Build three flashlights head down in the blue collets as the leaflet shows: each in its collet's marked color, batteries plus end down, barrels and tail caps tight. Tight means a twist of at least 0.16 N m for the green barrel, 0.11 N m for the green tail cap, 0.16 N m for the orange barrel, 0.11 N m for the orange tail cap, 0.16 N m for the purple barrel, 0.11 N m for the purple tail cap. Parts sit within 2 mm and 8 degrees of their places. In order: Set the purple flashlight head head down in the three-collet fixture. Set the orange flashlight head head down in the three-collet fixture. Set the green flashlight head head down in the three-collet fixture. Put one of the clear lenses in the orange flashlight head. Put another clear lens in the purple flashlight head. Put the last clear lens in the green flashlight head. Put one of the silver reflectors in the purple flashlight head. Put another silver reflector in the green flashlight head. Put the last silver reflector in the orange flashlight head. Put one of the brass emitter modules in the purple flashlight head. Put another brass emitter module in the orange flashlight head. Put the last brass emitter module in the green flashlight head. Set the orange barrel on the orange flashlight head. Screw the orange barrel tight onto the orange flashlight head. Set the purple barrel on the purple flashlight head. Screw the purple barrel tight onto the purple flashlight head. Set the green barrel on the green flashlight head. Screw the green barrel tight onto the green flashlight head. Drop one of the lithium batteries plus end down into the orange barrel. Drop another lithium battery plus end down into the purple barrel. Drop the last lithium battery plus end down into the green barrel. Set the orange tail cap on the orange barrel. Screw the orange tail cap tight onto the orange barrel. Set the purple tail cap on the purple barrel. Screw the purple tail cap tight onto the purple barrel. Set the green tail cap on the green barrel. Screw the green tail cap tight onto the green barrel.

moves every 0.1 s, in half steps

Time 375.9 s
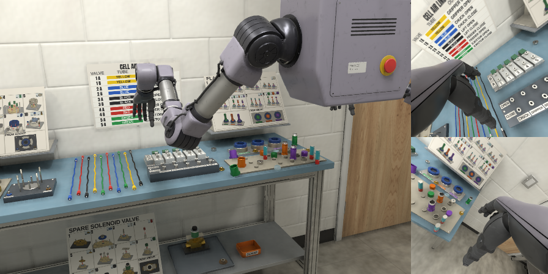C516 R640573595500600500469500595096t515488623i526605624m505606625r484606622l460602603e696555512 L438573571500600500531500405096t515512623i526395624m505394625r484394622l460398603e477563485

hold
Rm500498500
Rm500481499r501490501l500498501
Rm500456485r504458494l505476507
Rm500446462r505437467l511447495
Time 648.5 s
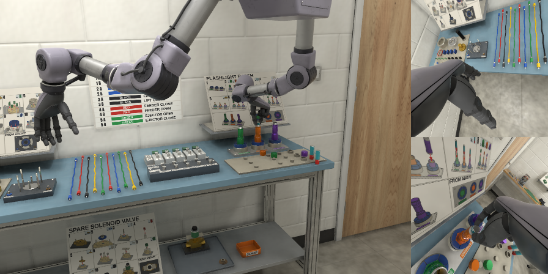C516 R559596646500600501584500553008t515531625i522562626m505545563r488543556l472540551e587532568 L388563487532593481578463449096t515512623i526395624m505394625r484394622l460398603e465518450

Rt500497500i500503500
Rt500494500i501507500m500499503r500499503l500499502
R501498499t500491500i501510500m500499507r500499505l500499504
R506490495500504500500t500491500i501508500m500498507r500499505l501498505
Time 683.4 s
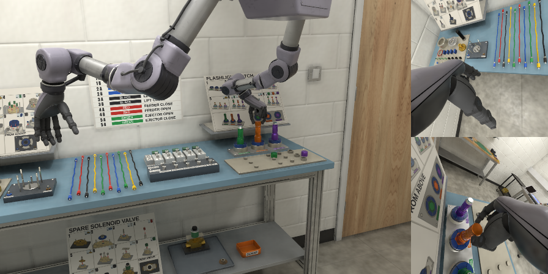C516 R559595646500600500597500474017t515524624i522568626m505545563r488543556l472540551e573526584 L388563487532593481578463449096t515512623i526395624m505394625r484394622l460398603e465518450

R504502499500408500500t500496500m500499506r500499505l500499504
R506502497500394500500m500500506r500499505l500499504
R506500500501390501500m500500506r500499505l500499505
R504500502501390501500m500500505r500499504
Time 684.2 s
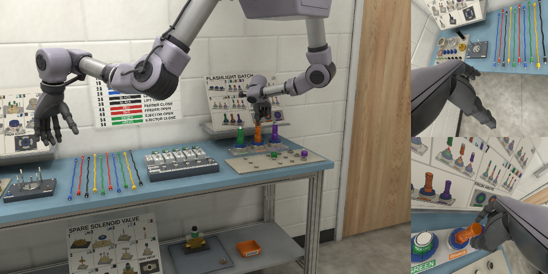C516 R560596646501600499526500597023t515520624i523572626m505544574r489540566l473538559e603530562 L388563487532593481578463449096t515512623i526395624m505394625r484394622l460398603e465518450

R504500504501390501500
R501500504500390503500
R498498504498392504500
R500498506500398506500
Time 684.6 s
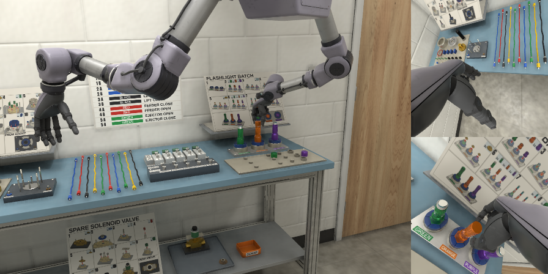C516 R560596647502600500451501587023t515520624i523572626m505544574r489540566l473538559e621522567 L388563487532593481578463449096t515512623i526395624m505394625r484394622l460398603e465518450

R500498506501404504500
R498498504500412503500
R497498503499412501500
R497498503497414500500
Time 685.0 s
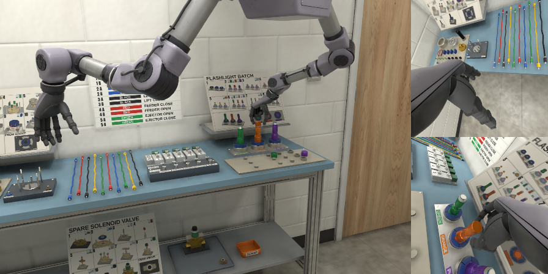C516 R560596647501600501409501542023t515520624i523572626m505544574r489540566l473538559e628513580 L388563487532593481578463449096t515512623i526395624m505394625r484394622l460398603e465518450

R497498503497408500500
R494496500497404503500
R493496501497396503500
R493496501497394503500
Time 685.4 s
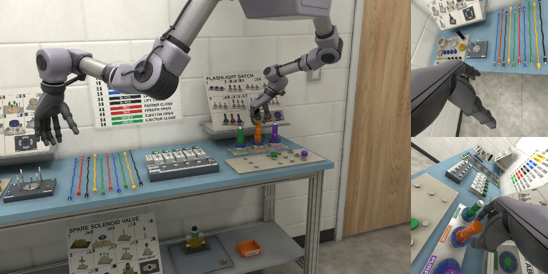C516 R559596648501600502403501475023t515520624i523573626m505544574r489540566l473538559e621510594 L388563487532593481578463449096t515512623i526395624m505394625r484394622l460398603e465518451

R492496497496392501500
R493496496497388500500
R496498496497390500500
R496498496499388499500
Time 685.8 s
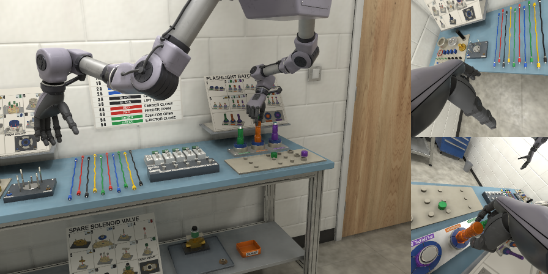C516 R558596647499600501448500415023t515520624i523573626m505544574r489540566l473538559e599515602 L388563487532593481578463449096t515512623i526395624m505394625r484394622l460398603e465518451

R496498496497390497500
R495498494499390496500
R496498496499406496500
R499498496499424496500
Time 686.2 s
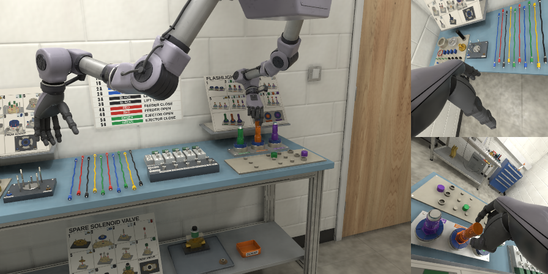C516 R558596647499600501510501401023t515520624i523573626m505544574r489540566l473538559e578516602 L388563487532593481578463449096t515512623i526395624m505394625r484394622l460398603e465518450

R500498497500454497500
R500498497499478499500
hold
hold
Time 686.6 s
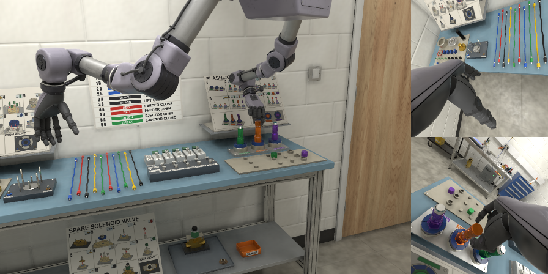C516 R558596646500600500531500405023t515520624i523573626m505544574r489540566l473538559e574517601 L388563487532593481578463449096t515512623i526395624m505394625r484394622l460398603e465518450

Ri500499500
R499500501501502499500t500504500i499496500
Rt500505500i499495500
Ri499494500
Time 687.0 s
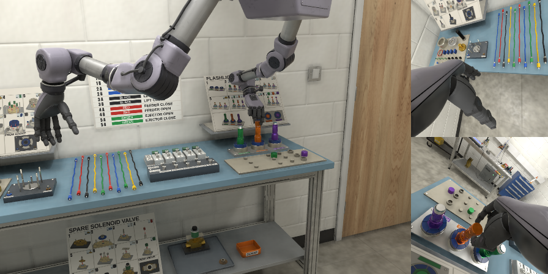C516 R558596646500600500530500405017t515524624i522568626m505544574r489540566l473538559e573517601 L388563487532593481578463449096t515512623i526395624m505394625r484394622l460398603e465518450

Rt500504500i499494500
Rt500504500i499494500
R500500500500504500500t501500500i500497499
R500500500500520500500t501505499i500494498m500500499l500500499
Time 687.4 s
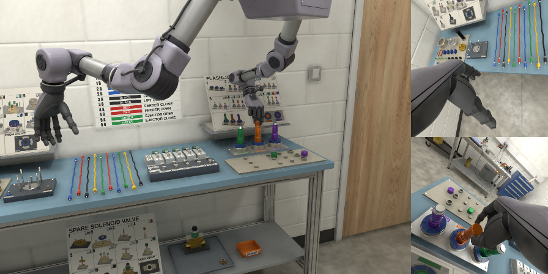C516 R558595646500600500528500404015t515525625i522565626m505544574r489540566l473538559e573517601 L388563487532593481578463449096t515512623i526395624m505394625r484394622l460398603e465518450

R499500501500542500500t501509498i499490497m500500497r500500497l500500497
R500500503500570500500t501512497i499489496
R501502504500594500500m500500497r500500497l500500498
R504502504500604500500t503512497i499488496m500500497r500500497l500500498
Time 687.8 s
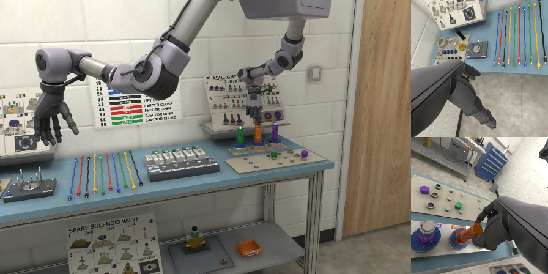C516 R558596647501600501475501403013t513527624i522565625m505544571r489540562l473538556e582516603 L388563487532593481578463449096t515512623i526395624m505394625r484394622l460398603e465518450

R504500504500608503500i499488497m500500497l500500498
R503500503500610503500m500500497r500500497l500500498
R504500502500612503500
R504500502500612503500m500500497r500501497l500501498
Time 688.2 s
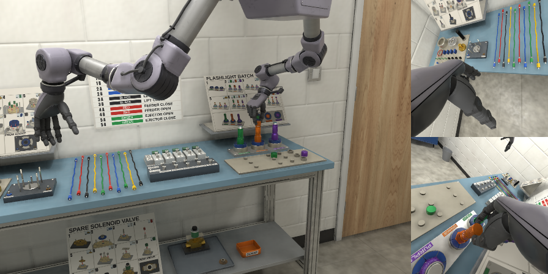C516 R558596648502600500420502439013t514527624i522565626m505544567r489540559l473538554e606514600 L388563487532593481578463449096t515512623i526395624m505394625r484394622l460398603e465518450

R506502500500612503500
R506502500501608501500m500500497l500501498
R507502499501606501500r500501499
R506502497503598500500
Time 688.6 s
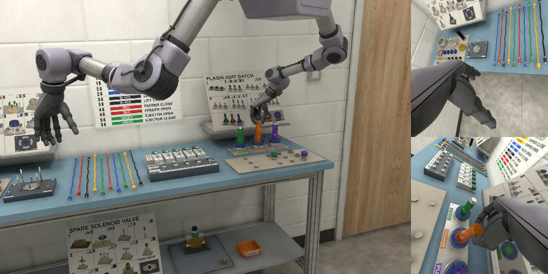C516 R559596648502600499401502511013t514527624i522565626m505544564r488541557l473539552e625510590 L388563487532593481578463449096t515512623i526395624m505394625r484394622l460398603e465518450

R504502499504592502500m500501499r500501499l500501499
R503502497504588502500
R502502496503586500500
R502502496503588500500
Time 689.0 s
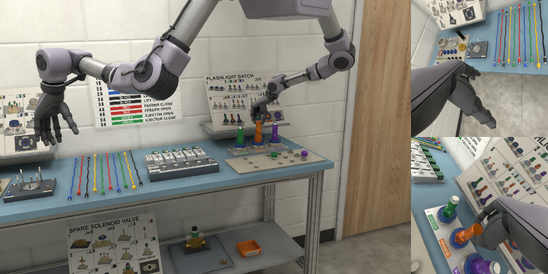C516 R560595647500600499432501573013t514527624i522565626m505545563r488542556l472540551e627516576 L388563487532593481578463449096t515512623i526395624m505394625r484394622l460398603e465518450

R502502496501596499500
R502502496501604499500
R500502497503612497500
R500502494503612497500
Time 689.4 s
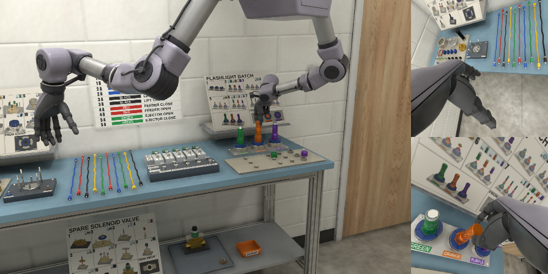C516 R560596647499600499488501599013t514527624i522565626m505545563r488542556l472540551e616525564 L388563487532593481578463449096t515512623i526395624m505394625r484394622l460398603e465518450

R499502496501612499500
R499502496500612497500
R497502494499612496500
R497502494499612496500
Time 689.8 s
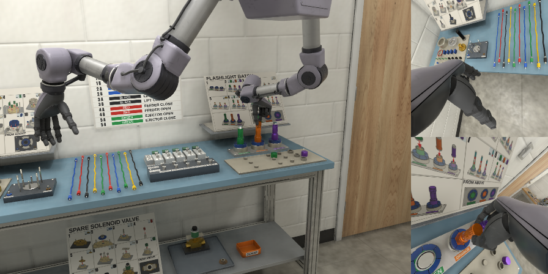C516 R560596646499600500562501579013t514526624i522564626m505545563r488542556l472540551e596531564 L388563487532593481578463449096t515512623i526395624m505394625r484394622l460398603e465518450

R496502496499610496500
R496502496499612496500
R496502496497608497500
R497500497499608499500
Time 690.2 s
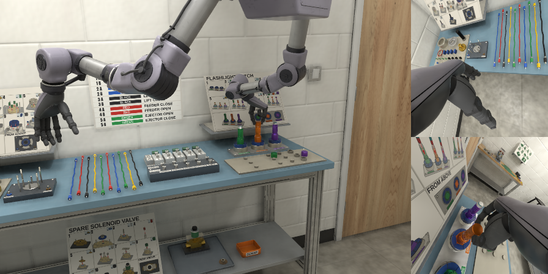C516 R559596646499600501599501514013t514526624i522564626m505545563r488542556l472540551e579530576 L388563487532593481578463449096t515512623i526395624m505394625r484394622l460398603e465518450

R496500498497592497500
R496500498497570497500
R497500497499542499500t504511497r500501500l500501500
hold
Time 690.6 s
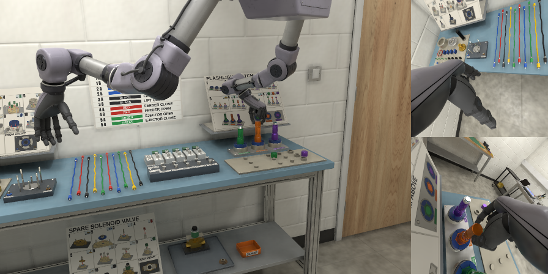C516 R559596646500600501593500463013t514526624i522564626m505545563r488542556l472540551e572526586 L388563487532593481578463449096t515512623i526395624m505394625r484394622l460398603e465518450

hold
hold
Rt502510498i499490497
R500500500499498501500t501504499i500496499
Rt500499500i500501500
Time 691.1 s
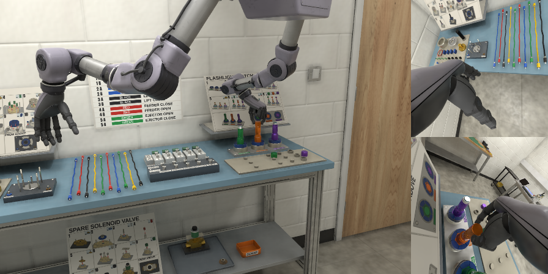C516 R558596646500600500593500463014t515526624i522565626m505545563r488543556l472541551e572525586 L388563487532593481578463449096t515512623i526395624m505394625r484394622l460398603e465518450

R500500500500496500500
R500500500500480500500t500499500
R500502500500458500500t500499500i500501500
R504502499500430500500t500498500i500502500
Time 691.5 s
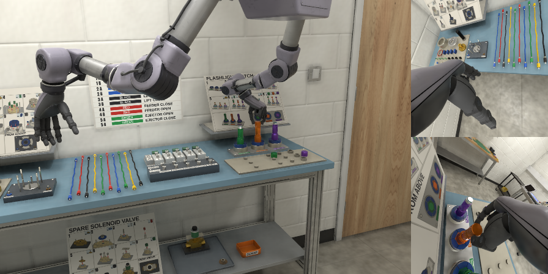C516 R558596646500600500596500472017t515524624i522567626m505545563r488543556l472541551e573527584 L388563487532593481578463449096t515512623i526395624m505394625r484394622l460398603e465518450

R504502499500408500500t500495500i501507500m500499502r500499502l500499502
R504502499501396499500m500499506r500499505l501498505
R503500500503392500500t500498501i500503500m500498507r500497506l501498506
R504500502501388501500m500499507r500498506l500498505
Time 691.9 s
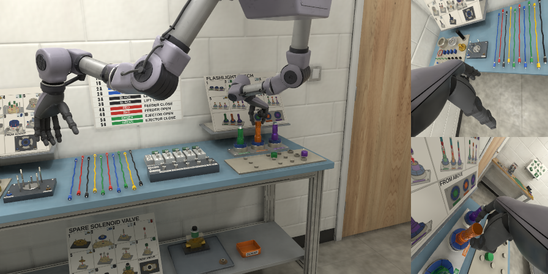C516 R559596646500600500589500545024t515520624i523573626m505543569r489541561l473538556e584531570 L388563487532593481578463449096t515512623i526395624m505394625r484394622l460398603e465518450

R507500502501390501500t500501500m500500505r500499505l500499503
R506500503501390501500l500500502
R503500503501388501500m500501502
R503500506501388501500l500500501
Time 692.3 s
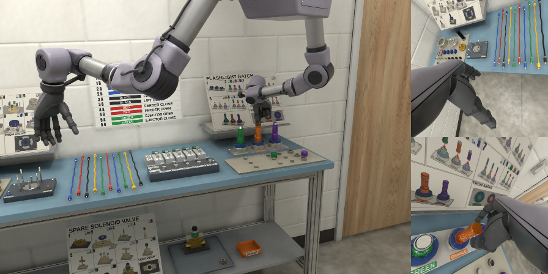C516 R560596646501600499532500595022t515521624i523573626m505543574r489540566l473538559e604530562 L388563487532593481578463449096t515512623i526395624m505394625r484394622l460398603e465518450

R501498504500390503500
R501498504500390503500
R501498504500392503500
R500498506500400503500
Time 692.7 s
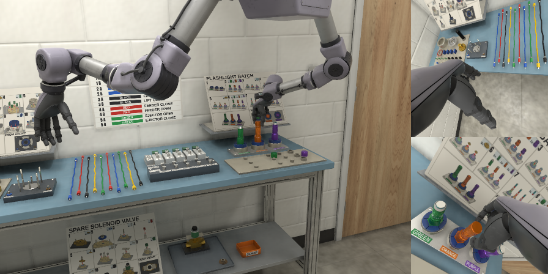C516 R560596647502600500466501594023t515521624i523573626m505544574r489540566l473538559e621522567 L388563487532593481578463449096t515512623i526395624m505394625r484394622l460398603e465518450

R498498504500406503500
R498498504498410504500
R498498504497412503500
R498498504499412501500
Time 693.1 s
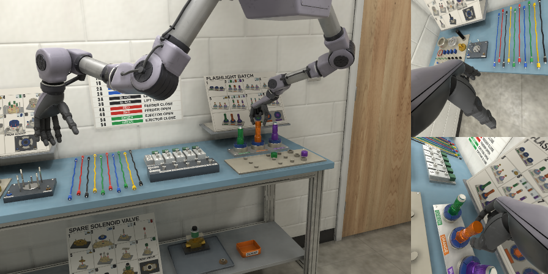C516 R560596647501600501411501545023t515521624i523573626m505544574r489540566l473538559e628513581 L388563487532593481578463449096t515512623i526395624m505394625r484394622l460398603e465518450

R496498501499408501500
R494498500497404503500
R493494501497396503500
R492494500497390500500
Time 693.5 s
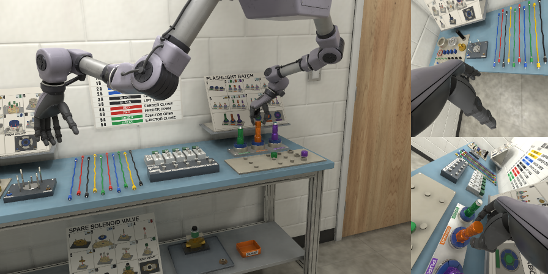C516 R559596648501600502402501481023t515521624i523573626m505544574r489540566l473538559e620511594 L388563487532593481578463449096t515512623i526395624m505394625r484394622l460398603e465518450

R493496498497388500500
R494498497497388500500
R496498496497388500500
R495498494497388497500
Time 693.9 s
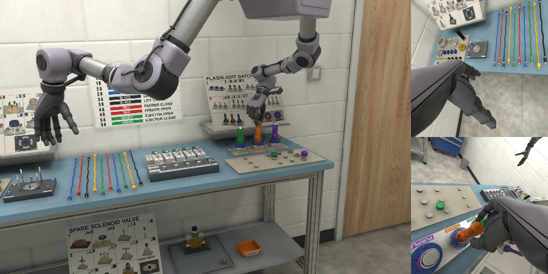C516 R559596647499600502436501423023t515521624i523573626m505544574r489540566l473538559e598515602 L388563487532593481578463449096t515512623i526395624m505394625r484394622l460398603e465518451

R496498496497390497500
R496498496499392496500
R499498496499408496500
R499498496499432496500
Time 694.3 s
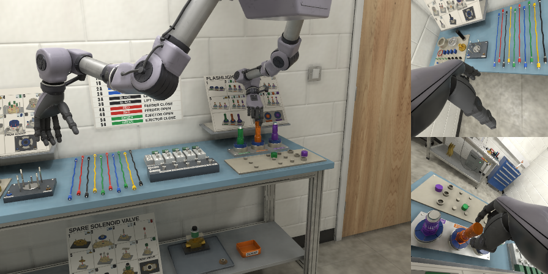C516 R558596646499600501513501401023t515521624i523573626m505544574r489540566l473538559e577516602 L388563487532593481578463449096t515512623i526395624m505394625r484394622l460398603e465518450

R500498497500460497500
hold
hold
R501500501499500499500
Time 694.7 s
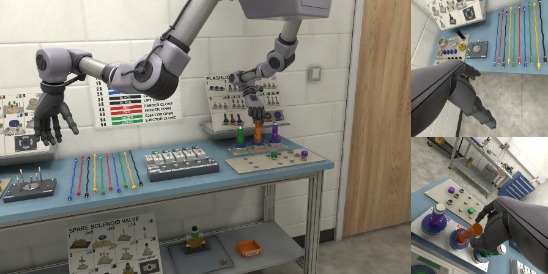C516 R558596646500600500531500405023t515521624i523573626m505544574r489540566l473538559e574517601 L388563487532593481578463449096t515512623i526395624m505394625r484394622l460398603e465518450

R500500500
hold
Ri500497499
Rt500504500i499494499
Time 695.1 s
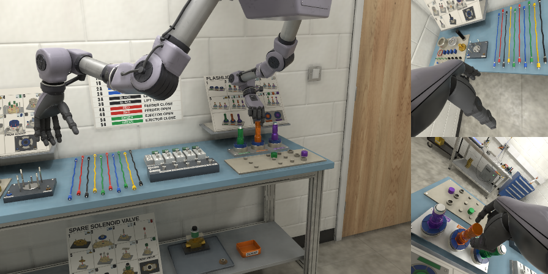C516 R558596646500600500531500405022t515521624i523572626m505544574r489540566l473538559e573517601 L388563487532593481578463449096t515512623i526395624m505394625r484394622l460398603e465518450

R497500500500502500500
Rt500504500
Rt500504500i500497500
Rt500504500
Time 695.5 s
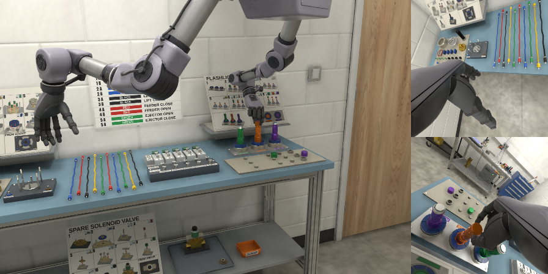C516 R558596646500600500530500405015t515525624i522567625m505544574r489540566l473538559e573517601 L388563487532593481578463449096t515512623i526395624m505394625r484394622l460398603e465518450

R500500500500502500500t500499500i500501500
R500500500500516500500t501503499i500497499m500500499
R501500501500536500500t501508498i500492498m500500497r500500497l500500498
R501500504500564500500t501511497i499490497
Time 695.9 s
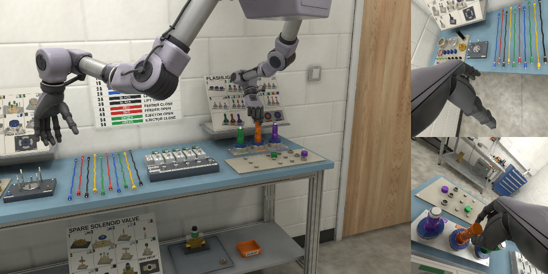C516 R558596646501600500514500401013t515526624i522566625m505544572r489540564l473538558e575516602 L388563487532593481578463449096t515512623i526395624m505394625r484394622l460398603e465518450

R501500504500588500500t501510498m500500497r500500497l500500497
R501500504500602500500t502510498i499490498m500500497r500500497
R503500503501604501500m500500497l500500498
R504500504501608501500m500500497r500500497l500500498
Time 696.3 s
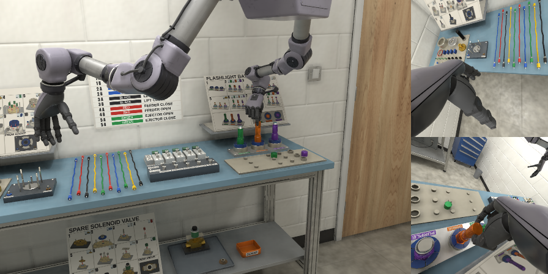C516 R558596647501600501446501416013t514527624i522566625m505544569r489540560l473538556e592515603 L388563487532593481578463449096t515512623i526395624m505394625r484394622l460398603e465518450

R506500503500608503500i499490497m500500497r500501497l500500498
R506500503500610503500
R504500502500608503500m500500497r500501498l500501498
R506500500501608501500
